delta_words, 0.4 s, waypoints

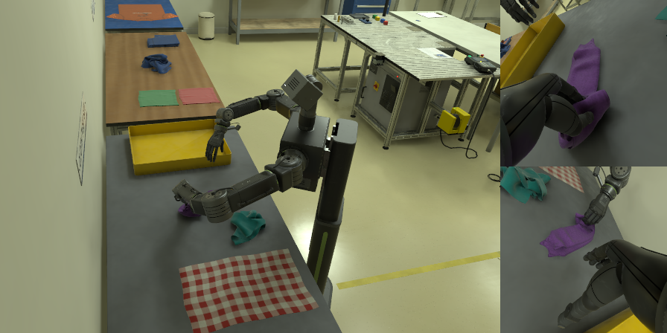R -90 1102 1709, 1 100 0, -40 0 -92, 81, tips 12 -10 103, 18 88 105, 3 90 105, -11 90 102, -24 88 86. L -171 1201 1400, 1 100 -4, -17 -4 -98, 4, tips 15 -36 101, 16 -53 105, 4 -51 105, -10 -46 101, -24 -49 92. Base. Camera 1236, 4 56 83, 100 -6 0

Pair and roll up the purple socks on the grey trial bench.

R right 1 away 2 tipaway 0t500500500i500501500m500500500r500500501l500500501 L right 9 up 6 away 70 tipnear 38 tipleft 7 close 4t502477488i501519493m500509496r500503499l501501500 B500500500
